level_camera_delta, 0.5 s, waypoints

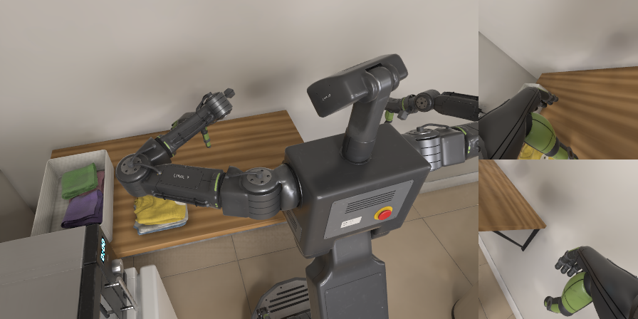R 495 862 1054, -15 97 17, -64 -23 73, 53, tips 15 13 125, 21 81 125, 4 80 125, -12 81 122, -28 83 110. L -181 769 879, -9 99 6, 87 11 -47, 96, tips 15 12 123, 21 -104 125, 4 -106 125, -13 -107 122, -28 -101 104. Base. Camera 1863, -2 71 71, 100 3 0

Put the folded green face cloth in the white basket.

R500500500500500500499t500500500m500500500r499499501l500500500 L514500503500503500500t500499500i500498500m500500500r500501500l500497499 B500500500
